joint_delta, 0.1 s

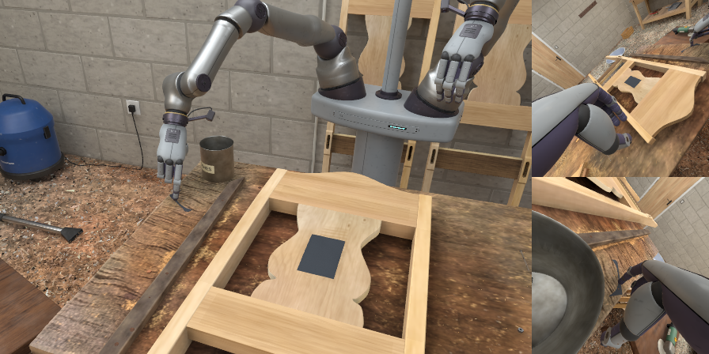R joints 12 59 63 -1 24 -50, 695 -361 738, 4 -16 -99, 87 49 -5, 58, tips 16 -2 137, 28 108 137, 6 37 98, -11 30 88. L joints -14 1 130 -54 25 45, 446 228 1013, -1 0 -100, -99 14 1, 24, tips 16 -31 137, 24 -71 138, 6 -72 138, -14 -73 134. Camera 1432 315 1335, -75 -41 -51, -48 88 1

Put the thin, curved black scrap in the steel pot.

R514492503511507479499t500500500i499499500m500499501r500500500 L500500500500500500501t500500500i500500500m500500500r500500500
